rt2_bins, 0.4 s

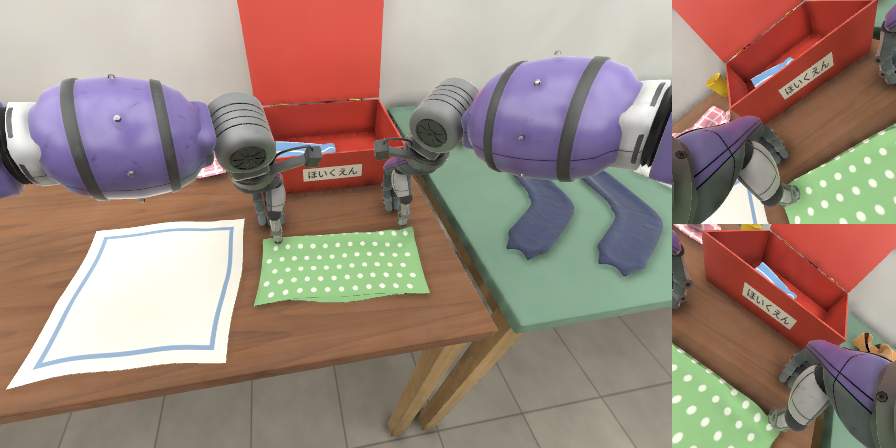R 625 -63 29, -23 -6 -97, 94 26 -24, 42, tips 15 18 124, 21 76 126, 4 75 125, -13 76 122. L 565 148 29, -23 -7 -97, -94 -26 24, 42, tips 15 -18 125, 21 -75 125, 4 -75 126, -12 -76 122. Base. Head 6 46. Camera 193 8 432, 69 7 -72, 10 -100 0

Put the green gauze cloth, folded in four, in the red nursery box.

0 134 129 137 132 110 127 143 128 128 128 128 128 128 128 128 128 128 128 128 134 130 137 133 108 128 143 128 128 128 128 128 128 128 128 128 128 128 128 128 128 128 128 128
